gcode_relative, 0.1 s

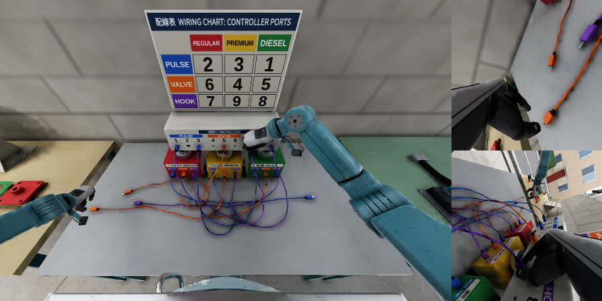R 538 -97 243, 43 2 -90, -3 100 0, 2, tips 16 35 124, 16 59 125, 6 45 62. L 395 576 60, 0 42 -91, -100 -1 0, 15, tips 16 -26 125, 16 -69 125, 6 -43 74. Base. Head 0 46. Camera 118 0 663, 70 0 -72, 0 -100 0

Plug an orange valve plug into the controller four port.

T1 G91 G1 X1.6 Y-0.1 Z0.4 A0.5 B-0.2 C1.4 S0.4
T1 M100 (index) 0.6 -1.0 0.3
T2 G91 G1 X0.5 Y-0.1 Z0.3 A0.0 B0.0 C0.0 S15.1
